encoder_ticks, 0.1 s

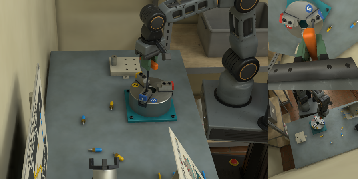R joints -24 6 96 0 79 -109, 428 168 236, 0 0 -100, 73 68 0, 17. Torso joints 442. Base. Camera 469 1470 1162, 0 -78 -63, -100 -4 5
1770,2111,3137,2049,2942,811,17,442,0,0,2048

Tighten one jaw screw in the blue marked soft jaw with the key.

1769,2111,3137,2048,2942,1159,0,442,0,0,2048
